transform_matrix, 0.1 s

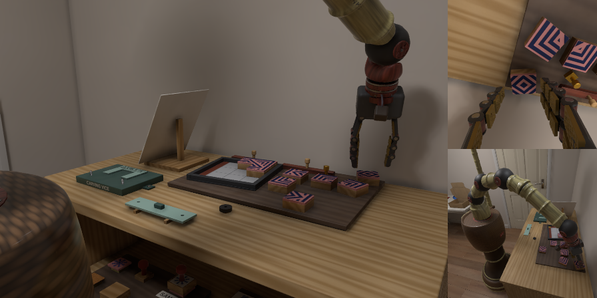R 873 -141 83, 32 16 -93, -46 89 0, 61. Base. Camera 14 -480 319, 70 68 -24, 69 -72 -1
matrix: -0.828 -0.463 0.316 0.873 -0.432 0.887 0.165 -0.141 -0.356 0.000 -0.934 0.083; gripper: 0.061
base: 0.000 0.000 0.000

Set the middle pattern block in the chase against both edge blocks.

matrix: -0.825 -0.470 0.314 0.874 -0.439 0.882 0.168 -0.139 -0.356 0.001 -0.935 0.075
